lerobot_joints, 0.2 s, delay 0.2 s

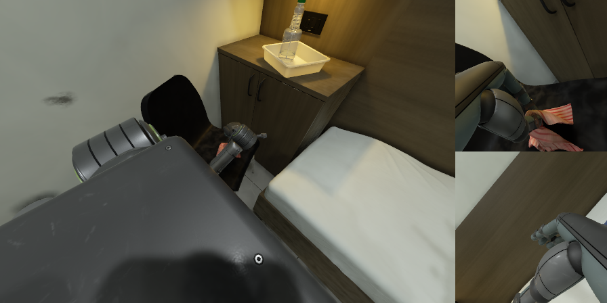R joints 2 51 93 146 -10 -10, 669 -518 761, 65 76 -1, 75 -65 13, 114, tips 18 -13 147, 25 124 148, 5 125 149, -15 125 145, -33 123 122. L joints 5 13 127 -33 -106 50, 496 446 589, 10 19 -98, -44 -87 -21, 0, tips 19 -44 147, 20 -61 148, 8 -54 75, -12 -51 67, -26 -50 60. Torso joints 480. Camera 102 55 1202, 40 46 -79, 76 -66 0
{"right_j1.pos": 1.8, "right_j2.pos": 51.4, "right_j3.pos": 92.7, "right_j4.pos": 145.6, "right_j5.pos": -9.9, "right_j6.pos": -9.7, "right_grip.pos": 100, "right_thumb_x.pos": 17.8, "right_thumb_y.pos": -12.6, "right_thumb_z.pos": 147.0, "right_index_x.pos": 25.1, "right_index_y.pos": 124.1, "right_index_z.pos": 148.4, "right_middle_x.pos": 4.7, "right_middle_y.pos": 124.6, "right_middle_z.pos": 149.1, "right_ring_x.pos": -14.9, "right_ring_y.pos": 125.1, "right_ring_z.pos": 144.7, "right_little_x.pos": -33.4, "right_little_y.pos": 122.9, "right_little_z.pos": 122.4, "left_j1.pos": 5.5, "left_j2.pos": 12.9, "left_j3.pos": 127.0, "left_j4.pos": -32.5, "left_j5.pos": -106.3, "left_j6.pos": 49.7, "left_grip.pos": 0, "left_thumb_x.pos": 18.5, "left_thumb_y.pos": -43.5, "left_thumb_z.pos": 146.9, "left_index_x.pos": 20.3, "left_index_y.pos": -60.6, "left_index_z.pos": 147.7, "left_middle_x.pos": 8.0, "left_middle_y.pos": -53.6, "left_middle_z.pos": 74.9, "left_ring_x.pos": -12.4, "left_ring_y.pos": -51.3, "left_ring_z.pos": 66.8, "left_little_x.pos": -26.1, "left_little_y.pos": -49.8, "left_little_z.pos": 60.5, "t1.pos": 480.5}

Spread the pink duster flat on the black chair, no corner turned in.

{"right_j1.pos": 1.8, "right_j2.pos": 51.4, "right_j3.pos": 92.7, "right_j4.pos": 145.6, "right_j5.pos": -9.9, "right_j6.pos": -9.8, "right_grip.pos": 100, "right_thumb_x.pos": 17.7, "right_thumb_y.pos": -12.6, "right_thumb_z.pos": 147.0, "right_index_x.pos": 25.1, "right_index_y.pos": 124.1, "right_index_z.pos": 148.4, "right_middle_x.pos": 4.7, "right_middle_y.pos": 124.6, "right_middle_z.pos": 149.1, "right_ring_x.pos": -14.9, "right_ring_y.pos": 125.1, "right_ring_z.pos": 144.7, "right_little_x.pos": -33.4, "right_little_y.pos": 122.9, "right_little_z.pos": 122.4, "left_j1.pos": 11.1, "left_j2.pos": 26.9, "left_j3.pos": 133.0, "left_j4.pos": -10.5, "left_j5.pos": -102.4, "left_j6.pos": 40.9, "left_grip.pos": 0, "left_thumb_x.pos": 21.5, "left_thumb_y.pos": -73.8, "left_thumb_z.pos": 133.7, "left_index_x.pos": 25.3, "left_index_y.pos": -32.6, "left_index_z.pos": 133.7, "left_middle_x.pos": 7.9, "left_middle_y.pos": -53.2, "left_middle_z.pos": 75.6, "left_ring_x.pos": -12.7, "left_ring_y.pos": -51.6, "left_ring_z.pos": 66.8, "left_little_x.pos": -25.5, "left_little_y.pos": -49.7, "left_little_z.pos": 60.4, "t1.pos": 480.5}
